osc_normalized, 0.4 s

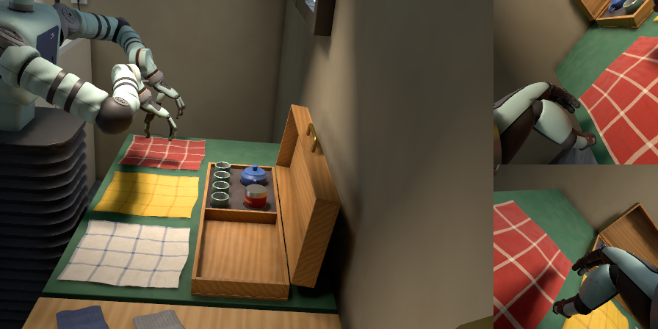R 417 30 879, 0 0 -100, 100 -2 0, 56, tips 13 5 104, 18 73 106, 3 74 105. L 423 234 878, 0 0 -100, -100 2 0, 46, tips 13 -10 105, 18 -68 105, 4 -69 105. Base. Camera 621 -1540 1483, 4 92 -40, 100 -1 8

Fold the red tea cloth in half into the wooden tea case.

[-0.004, -0.015, -0.214, 0.000, 0.000, 0.000, 0.12, 0.006, 0.085, -0.013, 0.000, -0.051, -0.006, 0.000, -0.018, -0.006, 0.002, -0.015, -0.210, -0.004, 0.003, -0.014, -0.14, 0.000, 0.000, 0.000, 0.000, 0.000, 0.000, 0.000, 0.000, 0.000, 0.000, 0.000, 0.000]
